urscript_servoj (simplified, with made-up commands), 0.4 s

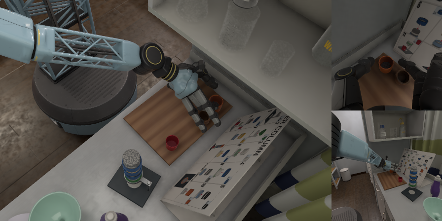R joints 59 81 63 119 18 -20 -14, 777 56 89, 67 50 -56, 61 -79 2, 65, tips 0 -45 176, 30 122 159, 0 42 178, -30 124 157. Torso joints 499. Camera 968 -471 909, -28 39 -87, 74 67 6
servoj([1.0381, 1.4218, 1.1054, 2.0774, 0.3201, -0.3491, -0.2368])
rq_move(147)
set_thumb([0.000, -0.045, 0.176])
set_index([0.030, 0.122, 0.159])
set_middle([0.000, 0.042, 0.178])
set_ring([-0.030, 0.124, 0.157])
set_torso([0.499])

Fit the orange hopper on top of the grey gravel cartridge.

servoj([1.0151, 1.4803, 1.0847, 2.0355, 0.2831, -0.3538, -0.2449])
rq_move(170)
set_thumb([0.000, -0.038, 0.176])
set_index([0.030, 0.125, 0.156])
set_middle([0.000, 0.035, 0.178])
